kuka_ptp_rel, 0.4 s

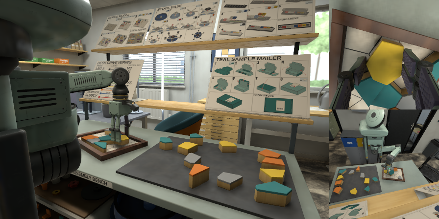R joints -80 105 71 120 68 98 46, 597 109 60, 0 0 -100, -100 1 0, 55. Torso joints 582. Base. Camera 11 -396 310, 87 45 -18, 46 -89 1

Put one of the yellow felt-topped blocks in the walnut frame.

PTP_REL {A1 -0.06, A2 -1.04, A3 1.74, A4 1.06, A5 1.69, A6 -1.18, A7 -0.29}
GRIP(46.1)
